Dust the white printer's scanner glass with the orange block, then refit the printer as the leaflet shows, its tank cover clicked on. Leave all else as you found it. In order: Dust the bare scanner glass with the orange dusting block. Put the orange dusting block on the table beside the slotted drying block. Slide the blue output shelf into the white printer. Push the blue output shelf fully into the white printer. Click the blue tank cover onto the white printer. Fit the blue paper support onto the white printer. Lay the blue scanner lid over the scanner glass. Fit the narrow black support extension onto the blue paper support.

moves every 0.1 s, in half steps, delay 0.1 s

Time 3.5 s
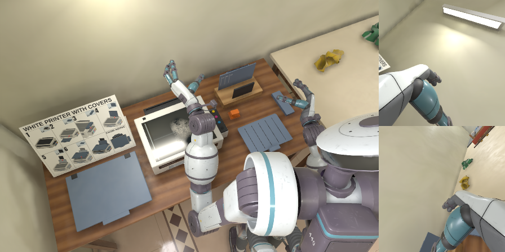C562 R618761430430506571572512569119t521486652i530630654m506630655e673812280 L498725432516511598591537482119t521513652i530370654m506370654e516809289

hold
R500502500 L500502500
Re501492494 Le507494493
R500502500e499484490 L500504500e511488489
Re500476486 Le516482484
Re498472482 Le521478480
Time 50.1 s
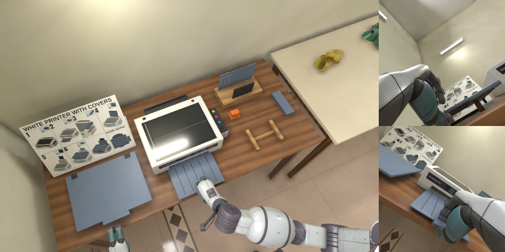C562 R515805321491597521462477590015t521541653i531576655m506577654e644781268 L422794284462526589510597476016t521491653i529456630m507453628e513763153

hold
hold
hold
R489498523e493496521
R478498550502498502500
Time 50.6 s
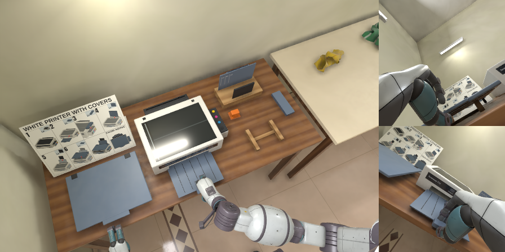C562 R515805322491597521462477590015t521541653i531576655m506577654e643780268 L422794284462526589510597476016t521491653i529456630m507453628e513763153

R471498571
R471502573
R472498567
R475498553e474492535
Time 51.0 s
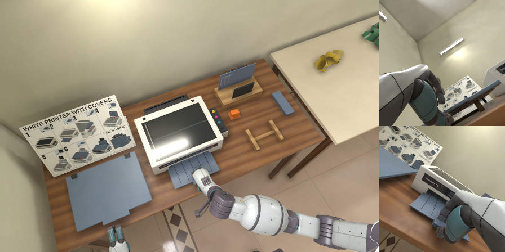C562 R509805335491597522462476589015t521541653i531576655m506577654e638779276 L422794284462526589510597476016t521491653i529456630m507453628e513763153

R488500531e487496525
hold
hold
hold
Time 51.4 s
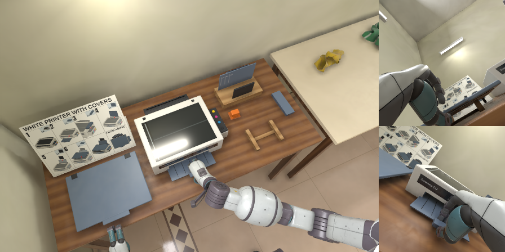C562 R506805342491597521462477589015t521541653i531576655m506577654e634778281 L422794284462526589510597476016t521491653i529456630m507453628e513764153

R500500500500500500500t503525491i499483493m500491496
R500500500t501509498i499494498m500497499
Rt500499500i500501500m500501500
hold
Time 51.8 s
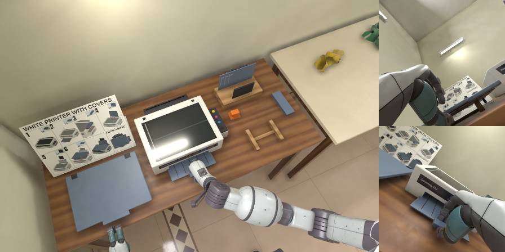C562 R506805342491597521462477589016t521540653i530576655m506577655e634778281 L422794284462526589510597476016t521491653i529456630m507453628e513764153

Ri500501500m500501500
Rt500500499
Rt500498500i500502500m500503500
Rt500493500i500506500m500507500
Rt500492500i500507499
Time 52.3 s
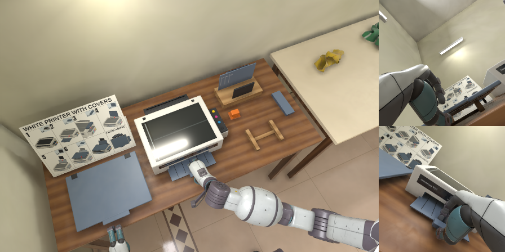C562 R506805342490597522462476589021t521537653i530579655m506579655e634778281 L422794284462526589510597476016t521491653i529456630m507453628e513764153

Rt500495500i500504499m500503499
Rt500499500
Rm500499500
R500498500i499500500
R500488498
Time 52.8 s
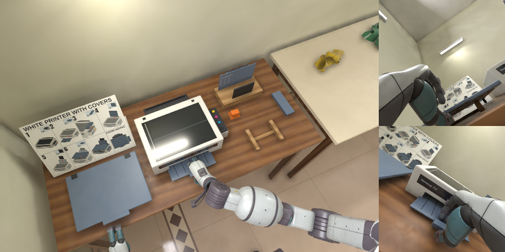C562 R506805342490597522462476589033t521531653i530584654m506585654e634778281 L422794284462526589510597476016t521491653i529456630m507453628e513764153

R500478496
R503474494
R503478494
R500486496
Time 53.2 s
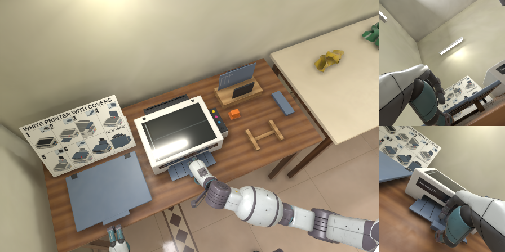C562 R507801341490597522462476589032t521532653i529584654m506584655e634778281 L422794284462526589510597476016t521491653i529456630m507453628e513764153

hold
hold
hold
R509504479508500503500t500503500i500498500m500496500
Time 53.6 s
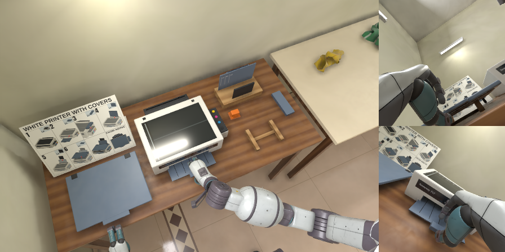C562 R507800341490597522462476589032t521532653i529584654m506584655e634778281 L422794284462526589510597476016t521491653i529456630m507453628e513764153

R517512458515500506500t500505500i500497500m500495500
R518528450519498508500i500496500m500494500e547508465
R513532463517500508500t500504500i500496500m500494500e539504477
R500530496t500504500i500496500m500494500e515500494
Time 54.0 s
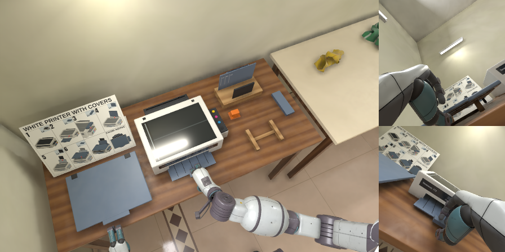C562 R509803334486594531462466586024t521536653i529581654m506579655e640779276 L422794284462525589510597477016t521491653i529456630m507453628e513764153

R486520529t500504500i500496500m500494499
R478510550500498500500t500504500i500497501m500494500
R477504554t500504500i500497501m500495500
R480502550500500500500t500504500i500496500m500495500
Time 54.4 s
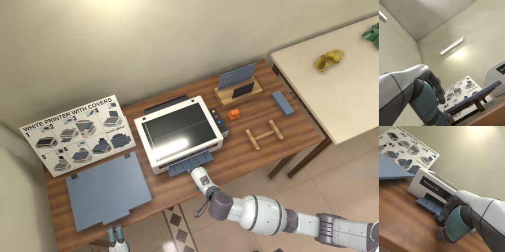C562 R506806340485593534463463585012t521540653i529575654m506571655e640779277 L422794284462526589510597476016t521491653i529456630m507453628e513763153

R482504544t500504500i500495500m500494500
R486506535t500504500i500496500e485494524
R491506525t500504500i501497501
R496508514t500505500i501497501
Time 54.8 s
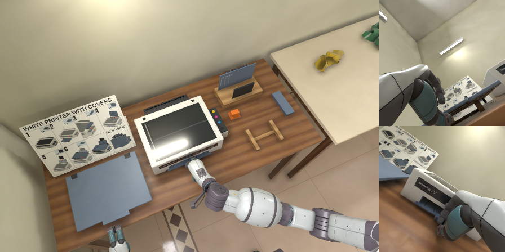C562 R503805347484593534463462585001t522545653i529568654m506564654e635778282 L423794284462526589510597476016t521491653i529456630m507453628e513763153

Rt500505500i500496500
Rt500503500i500498500
Rt500508497i499493497m500498499
R500498496t501513495i499491496m500497498
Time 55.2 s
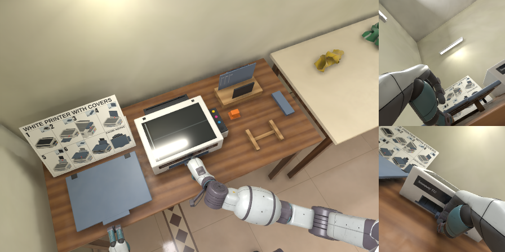C562 R503806349485593534463463585000t522549653i530566655m506564654e635777283 L422794284462526589510597476016t521491653i529456630m507453628e513763153

R514484482t500495501i500508502m500513503
R530468465t500460505i501540505m499540506
R552452452496500500500t499445502i501556501m500563501
R567442448494500499500t501446498i500548498e557504483
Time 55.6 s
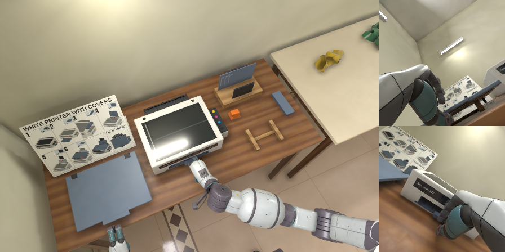C562 R507802344485593534463463585037t521531657i530589659m505588659e638778281 L422794284462526589510597476016t521491653i529456630m507453628e513763153

R582440458494500499500t501466494i500529494m501528496
R590442475492498497500m501511497
R597450498492498497500t500494498i500507498e580490506
R602456519492500499500m500503499e586484519
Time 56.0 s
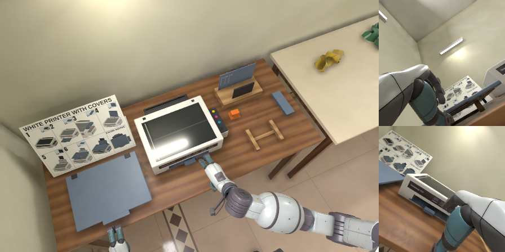C562 R524790336485595529462468587119t522487652i530629654m506629655e651778278 L422794284462525589510597477016t521491653i529456630m507453628e513763153

R602466537492500499500e589478529
R600474553492500497500e589472533
R597480564494500497500e586466539
R592484572492500499500e585462543
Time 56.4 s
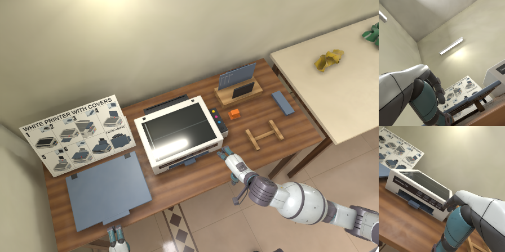C562 R545783344485596524461472588119t522487652i530630654m506630654e670774283 L422794284462525589510597477016t521491653i529456630m507453628e513763153

R587494575492500499500e583458543
R583492581494500499500e577454544
R581496582494500499500e575450542
R580500584492500499500
